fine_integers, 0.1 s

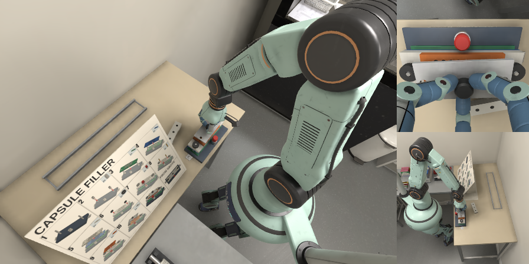R 133 -285 116, 0 0 -100, 97 24 0, 16, tips 0 -15 147, 15 8 147, -14 9 147. Base. Camera 335 93 812, -19 -45 -87, -98 17 13
13252,-28510,11600,19405,24683,13,1620,0,-1491,14665,1480,808,14696,-1413,859,14686,0,0,0

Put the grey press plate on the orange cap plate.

13206,-28644,11600,19512,24598,12,124,0,-393,14127,11,-4,13859,41,111,13954,-9,-4,0
